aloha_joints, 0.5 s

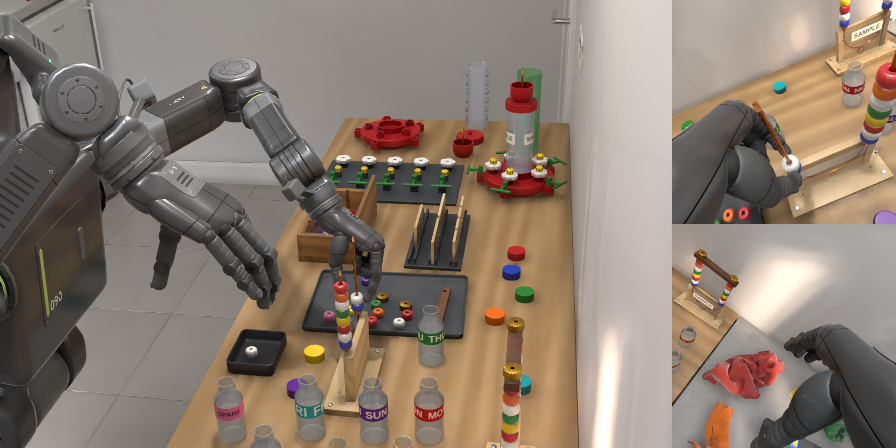R joints 135 59 -79 98 -87 103 -140, 436 -302 432, 0 0 -100, 100 0 0, 96, tips 15 -12 123, 21 106 124, 4 106 125, -13 107 122, -28 104 102. L joints 112 60 -109 121 66 -50 78, 487 169 136, -1 -34 -94, -100 0 0, 10, tips 15 -29 124, 15 -63 126, 7 -44 66, -10 -42 59, -21 -40 53. Torso joints 234. Base. Camera 745 -1081 914, -20 87 -46, 98 20 -5
[1.954, 1.047, -1.895, 2.112, 1.147, -0.880, 1.366, 0.10, 0.015, -0.029, 0.124, 0.015, -0.063, 0.126, 0.007, -0.044, 0.066, -0.010, -0.042, 0.059, -0.021, -0.040, 0.053, 2.349, 1.021, -1.377, 1.716, -1.519, 1.791, -2.441, 1.00, 0.015, -0.012, 0.123, 0.021, 0.106, 0.124, 0.004, 0.106, 0.125, -0.013, 0.107, 0.122, -0.028, 0.104, 0.102, 0.234, 0.000, 0.000, 0.000]

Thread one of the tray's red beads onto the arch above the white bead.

[1.954, 1.047, -1.895, 2.112, 1.146, -0.879, 1.366, 0.17, 0.015, -0.025, 0.124, 0.015, -0.069, 0.125, 0.006, -0.043, 0.072, -0.010, -0.042, 0.062, -0.021, -0.039, 0.058, 2.350, 1.021, -1.377, 1.716, -1.519, 1.791, -2.440, 1.00, 0.015, -0.012, 0.123, 0.021, 0.106, 0.124, 0.004, 0.106, 0.125, -0.013, 0.107, 0.122, -0.028, 0.104, 0.102, 0.234, 0.000, 0.000, 0.000]
